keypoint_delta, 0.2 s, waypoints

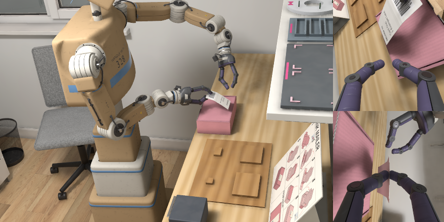R 88 993 1715, 93 18 33, 21 -98 -5, 0, tips 0 -6 145, 0 6 146. L 189 999 1786, 3 75 -66, -73 47 50, 13, tips 0 15 146, 0 -15 147. Base. Camera 1140, -6 53 85, 99 11 0

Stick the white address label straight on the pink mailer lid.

R500500501t500509496i500485492 L500500500497502503504498499t500500500i500500500
